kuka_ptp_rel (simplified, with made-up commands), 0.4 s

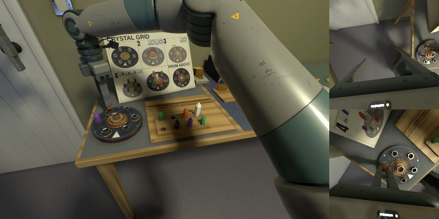R joints 121 -4 -113 69 -51 81 -56, 617 113 63, 0 0 -100, -87 -49 0, 15. L joints 135 41 -121 68 -60 104 -158, 639 405 214, 0 0 -100, 0 -100 0, 128. Torso joints 460. Base. Head -12 38. Camera 140 -16 369, 77 -17 -62, -21 -98 0

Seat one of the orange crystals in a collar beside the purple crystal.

R: PTP_REL {A1 -0.88, A2 0.26, A3 -0.44, A4 1.52, A5 -0.88, A6 -1.53, A7 0.89}
R: GRIP(0.0)
